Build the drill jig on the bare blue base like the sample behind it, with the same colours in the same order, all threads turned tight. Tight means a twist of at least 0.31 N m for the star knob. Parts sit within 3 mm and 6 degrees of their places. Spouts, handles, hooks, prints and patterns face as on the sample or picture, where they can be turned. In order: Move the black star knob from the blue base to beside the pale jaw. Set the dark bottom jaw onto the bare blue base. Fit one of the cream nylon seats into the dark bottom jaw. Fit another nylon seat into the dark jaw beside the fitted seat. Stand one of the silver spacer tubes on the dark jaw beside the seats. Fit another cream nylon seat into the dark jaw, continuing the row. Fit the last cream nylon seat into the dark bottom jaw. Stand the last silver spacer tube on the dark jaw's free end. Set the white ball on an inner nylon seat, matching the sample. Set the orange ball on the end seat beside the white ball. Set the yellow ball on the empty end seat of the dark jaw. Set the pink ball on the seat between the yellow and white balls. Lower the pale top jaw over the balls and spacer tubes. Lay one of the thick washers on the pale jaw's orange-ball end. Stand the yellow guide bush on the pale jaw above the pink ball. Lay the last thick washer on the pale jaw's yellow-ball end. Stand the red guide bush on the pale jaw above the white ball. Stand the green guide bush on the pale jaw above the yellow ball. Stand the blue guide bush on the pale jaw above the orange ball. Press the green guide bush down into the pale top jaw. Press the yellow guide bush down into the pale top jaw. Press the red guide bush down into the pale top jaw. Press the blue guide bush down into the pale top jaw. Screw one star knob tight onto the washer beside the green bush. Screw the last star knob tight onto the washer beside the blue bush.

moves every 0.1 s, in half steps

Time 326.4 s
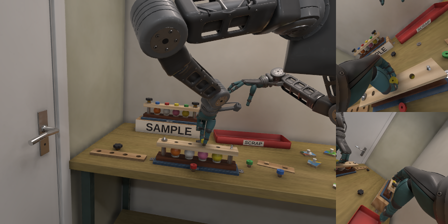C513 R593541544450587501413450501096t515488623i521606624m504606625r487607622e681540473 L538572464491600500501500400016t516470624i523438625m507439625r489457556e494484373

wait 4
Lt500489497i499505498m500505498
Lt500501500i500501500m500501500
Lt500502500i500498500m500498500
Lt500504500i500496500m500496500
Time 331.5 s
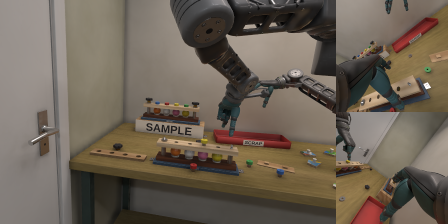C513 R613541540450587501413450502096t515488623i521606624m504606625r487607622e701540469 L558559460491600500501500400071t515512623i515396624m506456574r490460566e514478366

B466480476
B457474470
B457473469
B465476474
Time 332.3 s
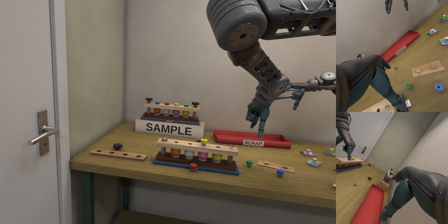C513 R649541537451587506414450511096t515488623i521606624m504606625r487607622e729540458 L586559464491600501490500400072t515512623i515395624m506456574r490460566e532478375

hold
hold
hold
hold
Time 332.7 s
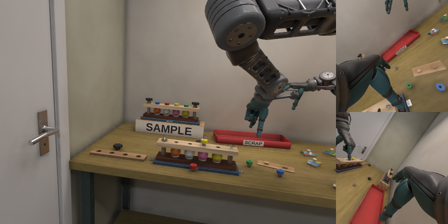C513 R648541538451587506414450511096t515488623i521606624m504606625r487607622e728540458 L585559464491600501490500400072t515512623i515395624m506456574r490460566e532478375

hold
L500486503
L497470510
L497456524
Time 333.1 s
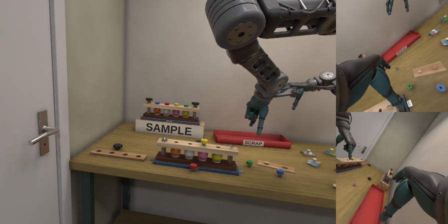C513 R649541538451587506414450511096t515488623i521606624m504606625r487607622e728540458 L585557465491600501490500400072t515512623i515395624m506456574r490460566e531477374

L498452538
L500462556
L499478564
L500494559
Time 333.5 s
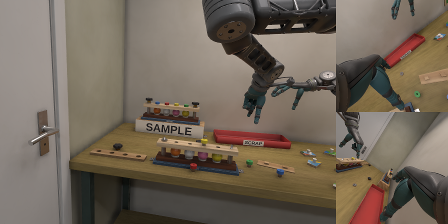C513 R648541538451587506414450511096t515488623i521606624m504606625r487607622e728540458 L585549475492600501490500400072t515512623i515395624m506456574r490460566e530474384

L498504543e497498548
L499506523e498496528
hold
hold
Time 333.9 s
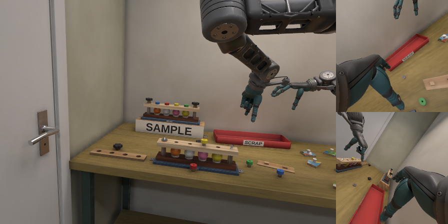C513 R648541538451587506414450511096t515488623i521606624m504606625r487607622e728540458 L585550481492600501490500400072t515512623i515395624m506456574r490460566e529473390

hold
hold
hold
L501500502
L503500505500502500500
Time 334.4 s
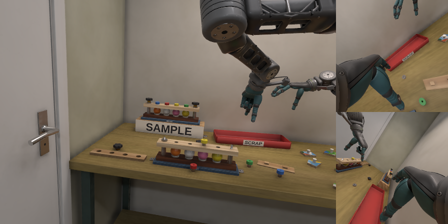C513 R648541538451587506414450511096t515488623i521606624m504606625r487607622e728540458 L585550480492600501490500400072t515512623i515395624m506456574r490460566e529473390

L508500511501504502500e501514509
L510502517503504500500e503522510
L516502523503506500500e503530515
L519502531504506499500e504538517
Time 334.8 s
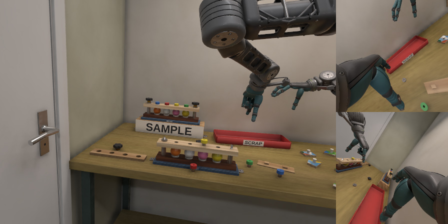C513 R648541538451587506414450511096t515488623i521606624m504606625r487607622e728540458 L588550484491600503486502401072t515512623i515395624m506456574r490460566e529477393

L523500535506506501500e508546521
L526500540507506500500e511552522
L528498544508506497500e515558521
L531498547509506496500e519566521
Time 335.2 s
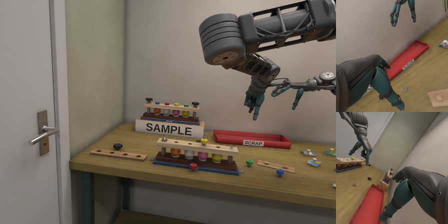C513 R648541538451587506414450511096t515488623i521606624m504606625r487607622e728540458 L593550493493599508483506402072t515512623i515395624m506456574r490460566e531487397

L529496548509504496500e525574519
L527494549508502494500e530578515
L520496549507498493500e537582511
L516498547507496490500e543584506
